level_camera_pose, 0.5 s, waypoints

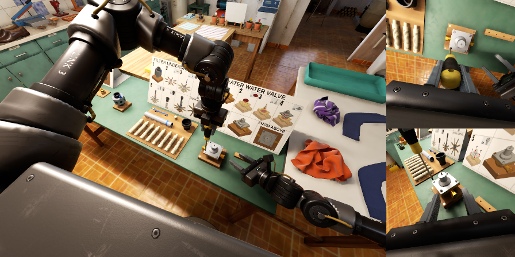R 189 574 281, -50 43 75, 83 0 55, 46. L 61 468 359, 0 100 0, 88 -1 -47, 33. Base. Camera 706, 0 79 62, 100 0 0
R547644320450543575583500555046 L515617340500600500588499453033 B500500500

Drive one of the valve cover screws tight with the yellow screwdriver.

L514617339500600500576500565000
